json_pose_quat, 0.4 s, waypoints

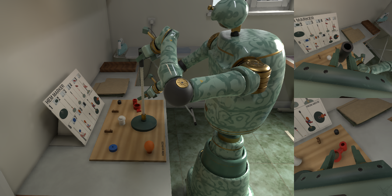R 522 -200 83, 76 -29 -58, -34 -94 2, 52. L 498 -2 402, 61 -53 -59, -66 -76 0, 23. Base. Camera 411 940 713, 6 -87 -49, -100 -5 -3
{"right": {"position": [0.522, -0.200, 0.083], "rotation": [0.086, 0.877, -0.150, 0.447], "gripper": 0.052}, "left": {"position": [0.498, -0.002, 0.402], "rotation": [0.160, 0.835, -0.311, 0.425], "gripper": 0.023}, "base": [0.000, 0.000, 0.000]}

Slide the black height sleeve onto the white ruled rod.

{"left": {"position": [0.498, -0.002, 0.395], "gripper": 0.000}}
